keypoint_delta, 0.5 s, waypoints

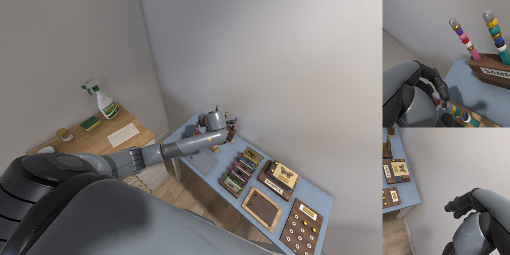R 708 197 -139, 1 96 -28, 13 28 95, 96, tips 17 -13 122, 29 106 123, 6 107 125, -18 107 121. L 85 601 449, -1 100 0, 25 0 -97, 9, tips 17 -28 107, 26 -64 109, 6 -44 75, -13 -40 67. Base. Head 22 53. Camera 1558, 0 80 60, 100 0 0

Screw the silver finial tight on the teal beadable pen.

R500500499500501502500500502t500500500i500500500m500500500r500500500 L501500503498500506501500494t500496499i499509498m500500499r500500499 B500500500 E500500
